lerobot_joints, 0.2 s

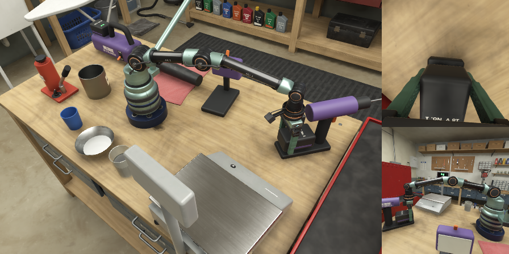R joints -14 74 32 75 -35, 571 144 49, -1 0 -100, -76 65 1, 72. Camera 802 -554 873, -49 49 -72, 77 63 -10
{"j1.pos": -14.1, "j2.pos": 74.4, "j3.pos": 31.5, "j4.pos": 74.8, "j5.pos": -35.4, "grip.pos": 90}

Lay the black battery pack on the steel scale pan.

{"j1.pos": -13.6, "j2.pos": 69.8, "j3.pos": 38.6, "j4.pos": 70.9, "j5.pos": -35.5, "grip.pos": 78}
